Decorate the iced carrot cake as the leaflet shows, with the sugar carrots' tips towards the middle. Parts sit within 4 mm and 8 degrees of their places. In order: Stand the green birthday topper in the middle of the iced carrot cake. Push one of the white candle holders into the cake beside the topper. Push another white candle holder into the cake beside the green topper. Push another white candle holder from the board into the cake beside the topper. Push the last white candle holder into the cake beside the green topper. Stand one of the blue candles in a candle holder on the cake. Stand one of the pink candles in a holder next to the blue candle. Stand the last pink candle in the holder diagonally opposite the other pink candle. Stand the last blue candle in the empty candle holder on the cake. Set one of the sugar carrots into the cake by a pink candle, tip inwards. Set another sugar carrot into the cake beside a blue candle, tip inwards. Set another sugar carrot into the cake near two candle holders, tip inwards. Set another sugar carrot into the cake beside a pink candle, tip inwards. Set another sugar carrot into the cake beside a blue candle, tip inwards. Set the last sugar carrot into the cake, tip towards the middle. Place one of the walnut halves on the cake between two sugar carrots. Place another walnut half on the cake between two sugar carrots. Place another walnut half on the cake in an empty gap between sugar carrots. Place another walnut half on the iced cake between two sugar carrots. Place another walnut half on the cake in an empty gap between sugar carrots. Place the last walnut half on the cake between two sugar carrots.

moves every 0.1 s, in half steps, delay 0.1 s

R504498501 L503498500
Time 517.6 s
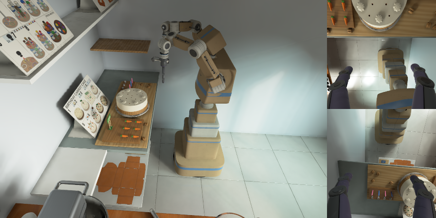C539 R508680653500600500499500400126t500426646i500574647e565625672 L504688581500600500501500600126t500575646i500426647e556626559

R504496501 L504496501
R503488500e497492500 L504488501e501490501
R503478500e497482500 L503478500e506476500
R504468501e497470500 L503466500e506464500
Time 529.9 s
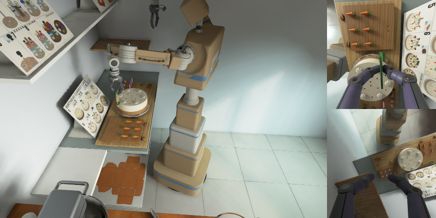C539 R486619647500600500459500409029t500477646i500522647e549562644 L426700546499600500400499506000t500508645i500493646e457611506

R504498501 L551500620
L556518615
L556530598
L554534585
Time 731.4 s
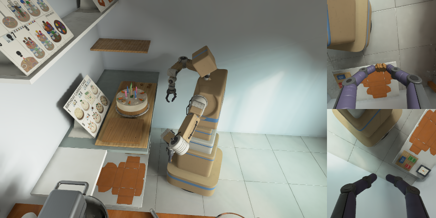C539 R524794651499600500408499460019t500482646i500517646e552712693 L521825500499600500482500402021t500518646i500480647e529729452

R501460501e503462497 L503458500e503466503
R503460500499500499500e503462497 L503458500e501466501
R503462500e501464496 L503460500e501468501
R504466501e501468496 L503464500e501472501
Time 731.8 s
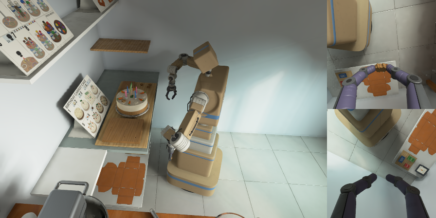C539 R524786651499600500408499460019t500482646i500517646e552705693 L521818500499600500482500402021t500518646i500480647e529722452

R503466503e501468496 L503466500e503472503
R501466501e501468496 L503468500499500499500e502472504
R501470501e501468496 L501470501e502472504
R503478500e501476496 L501476501e500480503
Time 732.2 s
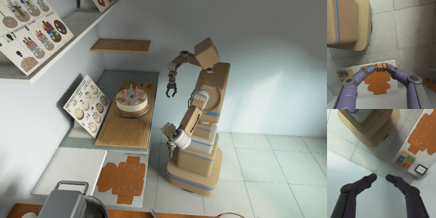C539 R524780651499600500408499460019t500482646i500517646e553698692 L521811499500600500482500402021t500518646i500480647e530716452

R504486501 L503486500e501492501
L503492500
hold
hold
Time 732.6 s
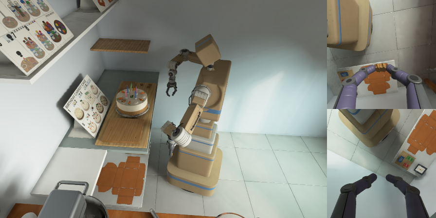C539 R524777651499600500408499460019t500482646i500517646e553695692 L521808500500600500482500402021t500518646i500480647e530713453

hold
L501494501
R503490500e498492496 L501488501e500494500
R503480500e498482496 L500480500e503484500
R501470501e500474497 L500472500e503476500
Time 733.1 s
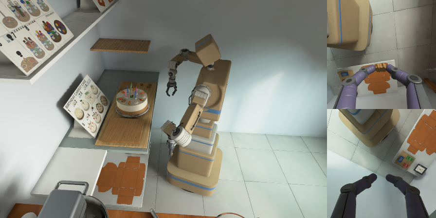C539 R524776651499600500408499460019t500482646i500517646e553694692 L521807500500600500482500402021t500518646i500480647e530712453

R501462501e500466497 L503464500e503470500
R501454501e500456497 L504454501e503460500
R503448500e501450496 L501446501e501454499
R503440500e500448497 L501440501e500450500
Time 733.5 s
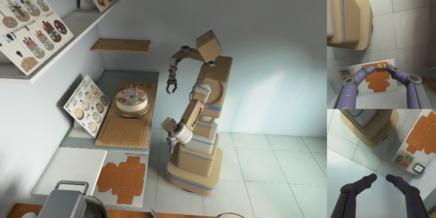C539 R524768651499600500408499460019t500482646i500517646e554687692 L521799499500600500482500402021t500518646i500480647e531705453

R501438501e500448497 L501438501e500450500
R503442503e500448497 L503442500e500452500
R504450501e500452497 L501450501e501456501
R503454500e500456497 L501454501e501458501
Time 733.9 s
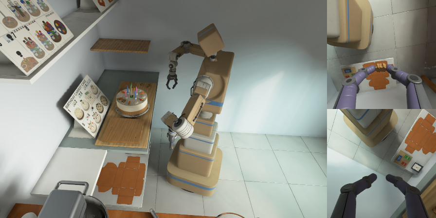C539 R524756651499600500408499460019t500482646i500517646e554676691 L521787499500600500482500402021t500518646i500480647e531695452

R501450501e500454497 L503450500e503456500
R501448501e500450497 L503446500e501452499
R503448500e500450497 L503448500e500454500
R503452500e498454496 L501452501e500456500
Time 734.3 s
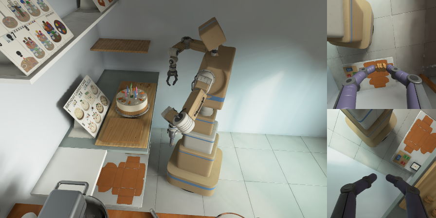C539 R524747651499600500408499460019t500482646i500517646e555666691 L521778500500600500482500402021t500518646i500480647e532685452

R503454500e500456497 L501454501e501458501
R504452501e500454497 L503450500e501456501
R504448501e500450497 L503446500e500452500
R503448503e500452497 L503448500e500454500
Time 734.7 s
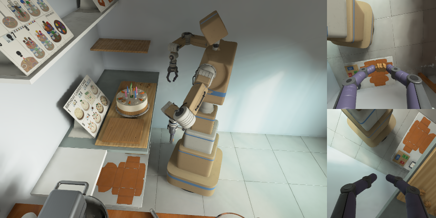C539 R524737651499600500408499460019t500482646i500517646e555656691 L521768499500600500482500402021t500518646i500480647e532676453

R501452501e498454496 L501450501e500456500
R503452500e498454496 L503450503e500456500
R503450500e500452497 L501448501e500454500
R504450501e499454499 L503452500e500456500
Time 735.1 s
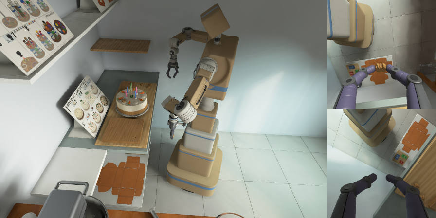C539 R524726651499600500408499460019t500482646i500517646e555644691 L521757500500600500482500402021t500518646i500480647e532664453

R504454501e499456499 L503454500e500458500
R504456501e499458499 L503454500e500458500
R501454501e497456497 L503454500e500458500
R501454501e497456497 L501454501e501460501
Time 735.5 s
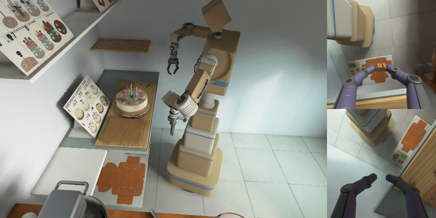C539 R524718651499600500408499460019t500482646i500517646e555637691 L521749499500600500482500402021t500518646i500480647e532657452

R503458503e498458496 L501458501e501462501
R504468501e498466496 L504466501e503466503
R504478501e496476496 L504476501
R504486501
